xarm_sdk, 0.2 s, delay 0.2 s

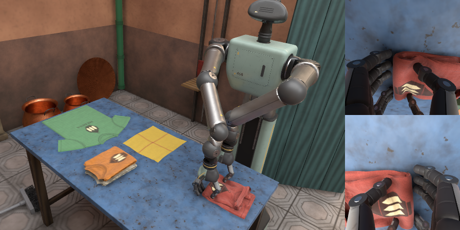R 594 94 821, 2 5 -100, 8 -100 -5, 41, tips 0 -30 144, 23 29 146, 0 29 147, -23 29 147. L 466 83 823, 19 1 -98, -8 100 0, 41, tips 0 30 144, 23 -29 147, 0 -29 146, -23 -29 147. Base. Camera 1434 511 1716, -70 -53 -48, -63 77 6
right.set_servo_cartesian([594.4, 94.2, 821.2, -177.2, -1.2, 4.6])
right.set_gripper_position(278)
right.move_thumb(0.0, -29.8, 144.3)
right.move_index(23.0, 29.1, 146.5)
right.move_middle(0.0, 29.1, 146.8)
right.move_ring(-23.0, 28.9, 146.5)
left.set_servo_cartesian([465.7, 82.5, 823.5, -179.8, 11.0, -175.4])
left.set_gripper_position(278)
left.move_thumb(0.0, 29.9, 144.5)
left.move_index(23.0, -28.9, 146.6)
left.move_middle(0.0, -29.0, 146.4)
left.move_ring(-23.0, -28.9, 146.6)
base.move(0.0, 0.0, 0.0)

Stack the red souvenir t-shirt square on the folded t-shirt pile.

right.set_servo_cartesian([593.7, 93.3, 818.0, -177.6, -1.1, 4.6])
right.set_gripper_position(298)
right.move_thumb(0.0, -32.9, 145.4)
right.move_index(23.0, 29.2, 146.4)
right.move_middle(0.0, 29.2, 146.7)
right.move_ring(-23.0, 29.0, 146.5)
left.set_servo_cartesian([465.5, 82.7, 820.6, -179.3, 10.8, -175.4])
left.set_gripper_position(291)
left.move_thumb(0.0, 31.8, 145.4)
left.move_index(23.0, -28.7, 146.5)
left.move_middle(0.0, -29.1, 146.4)
left.move_ring(-23.0, -28.7, 146.5)
